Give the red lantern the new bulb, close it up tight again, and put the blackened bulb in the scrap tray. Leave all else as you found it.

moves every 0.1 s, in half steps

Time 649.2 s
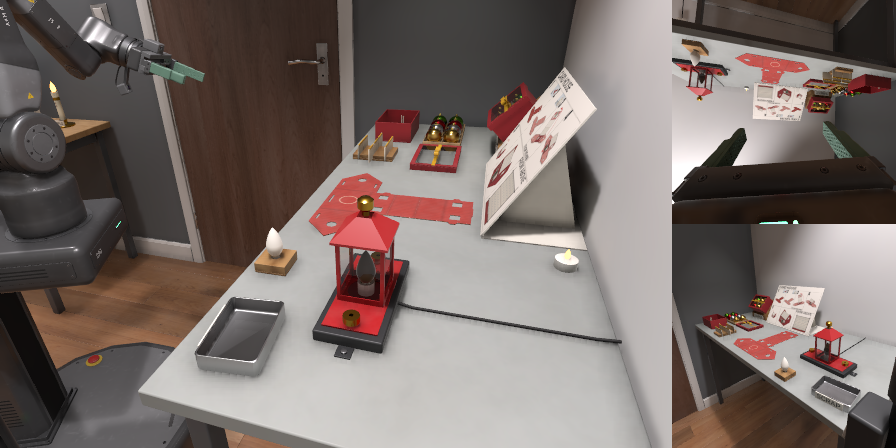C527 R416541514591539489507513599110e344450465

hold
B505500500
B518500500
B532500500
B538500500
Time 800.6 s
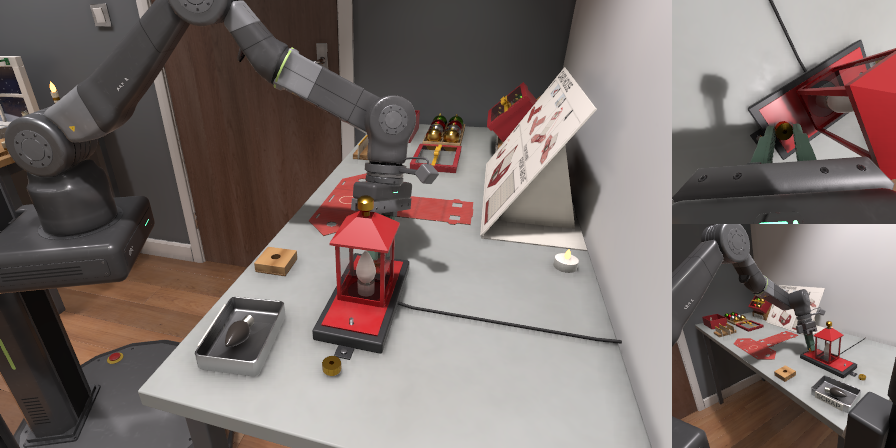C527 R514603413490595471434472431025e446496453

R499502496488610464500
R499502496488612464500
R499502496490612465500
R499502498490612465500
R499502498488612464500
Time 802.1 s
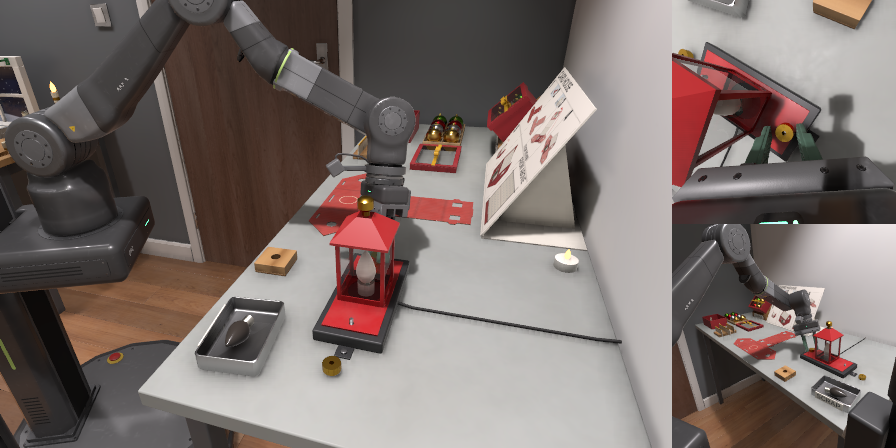C527 R514603413490595470473526593035e446496453

hold
hold
R498498501503470509500
R499498503507438519500
R499498503509414526500
R498498501511398532500
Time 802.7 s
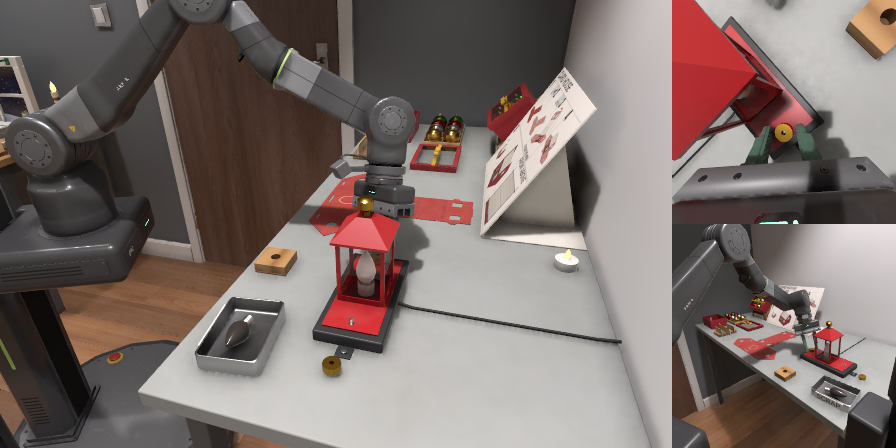C527 R514603413491595471436517575035e446496453

R498498501512390534500
R498498501510388535500
R498498501510388535500
R498498501512388534500
R498498501512388534500
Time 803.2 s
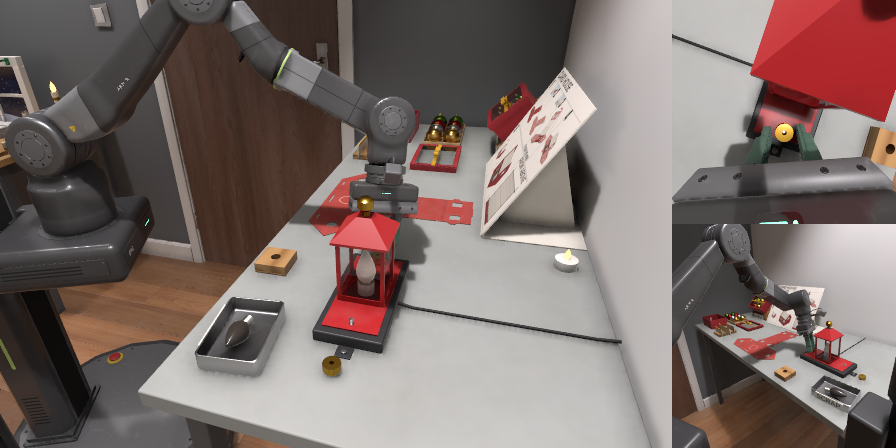C527 R514603413490595471403484481035e446496453

R498498501510388535500
R498498501510388535500
R498498501512388534500
R498498501512388534500
R498498501510388535500
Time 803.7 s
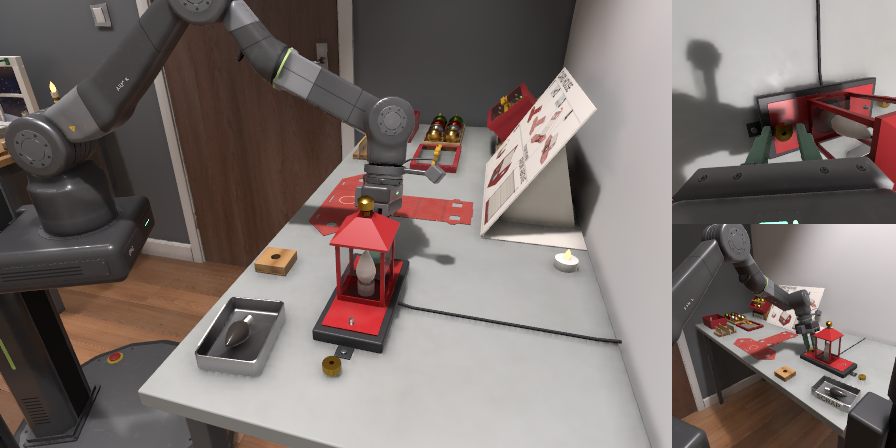C527 R514603413491595471477470407035e446496453

R498498501510388535500
R498498501510388535500
R498498501510390535500
R499498503512390534500
R499500503512388534500
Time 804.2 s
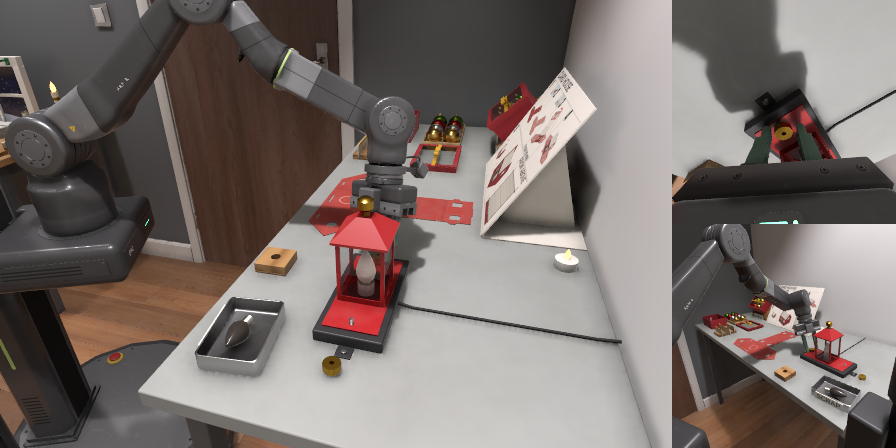C527 R514603413490595471576488436035e446496453

R498498501510388535500
R498498501510388535500
R498498501512388534500
R498498501512388534500
R498498501510388535500
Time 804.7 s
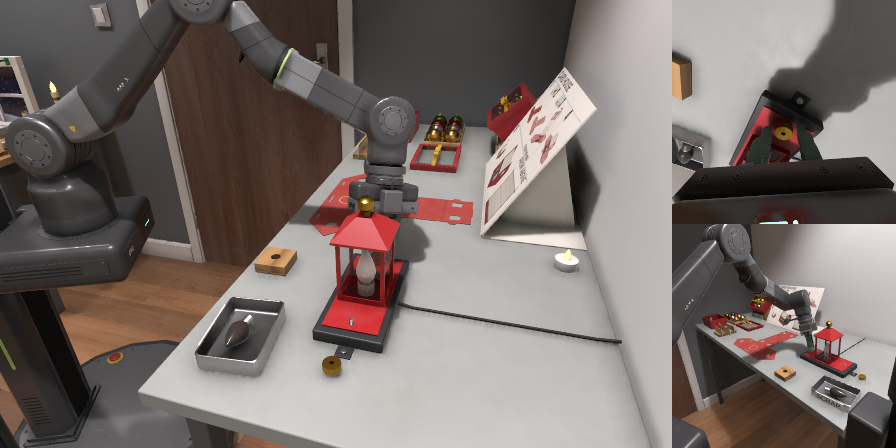C527 R514603413490595471591520536035e446496453

R498498501510388535500
R498498501511392532500
R498498501510406528500
R498498501508426523485
R498498501505456513500
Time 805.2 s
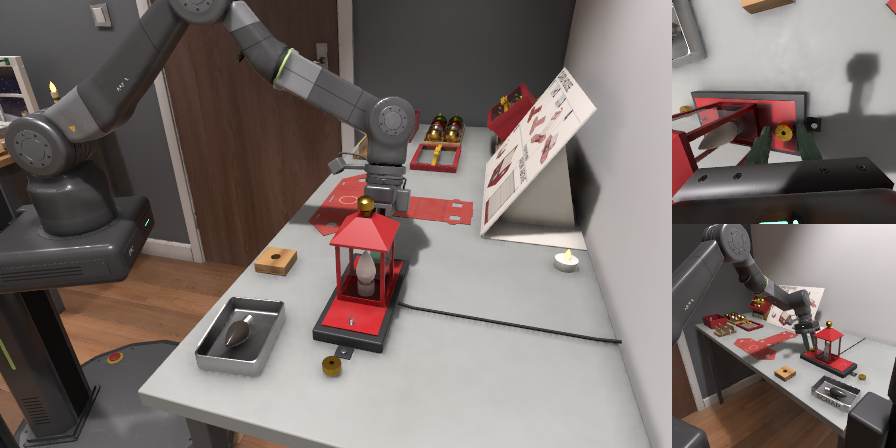C527 R514603413490595471519531593035e446496453

hold
R498498501
hold
hold
R497498499499506498493
R497498499497530491504
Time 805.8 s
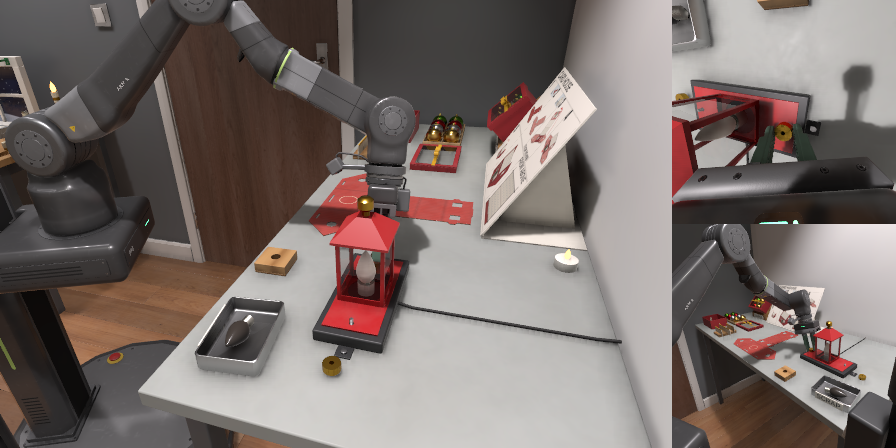C527 R514603413490595471514530594026e446496453

R497498499493560481500
R497498499489586474500
R497498499487604469500
R497498499488612466500
R497498499488614464500
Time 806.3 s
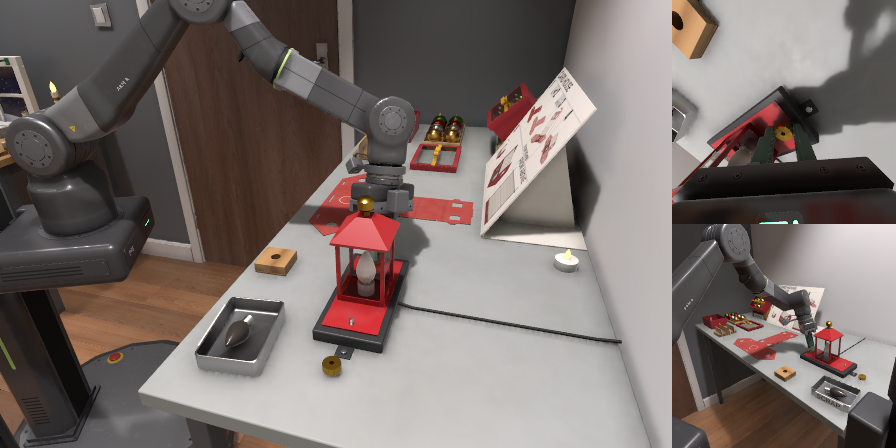C527 R514603413491595471583524551025e446496453

R497498499488614466500
R498500501488612466500
R498500501488612466504
R498500501488612466500
R500500500490612465500
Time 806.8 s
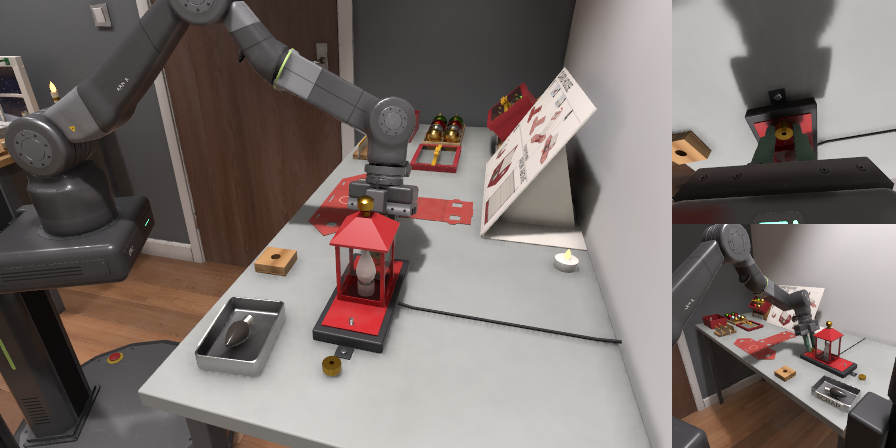C527 R514603413490595471591497459024e446497453

R500498500488612464500
R500500500487612462500
R500500500487612462500
R500500500488612464500
R499500498486612465500
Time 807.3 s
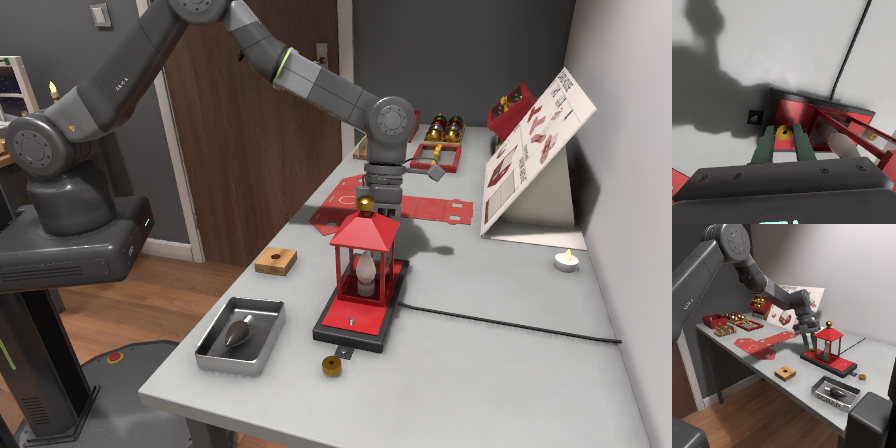C527 R514603413490595472494471404025e446496453

R501502497486612465500
R501502497486612465500
R499502498488612464500
R499502496488610464500
R499502496488610466500
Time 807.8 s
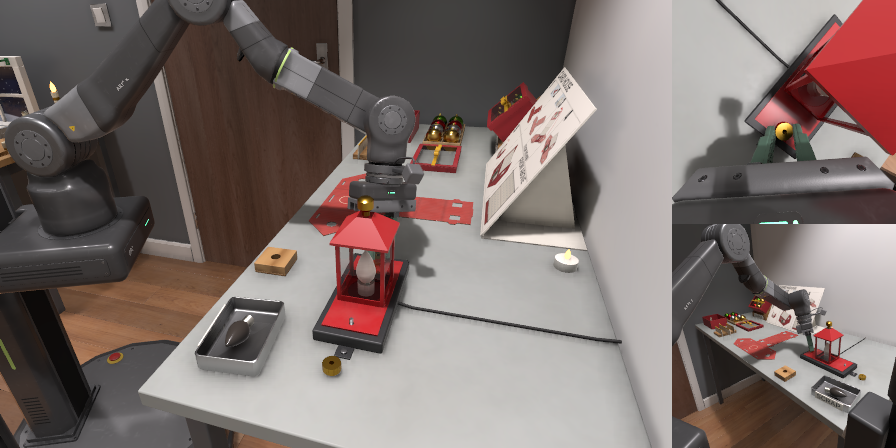C527 R514603413491595471408480465025e446496453

R499502496488612466500
R499502498488612464500
R499502498488612464500
R499500498488612464500
R499500498488608464500
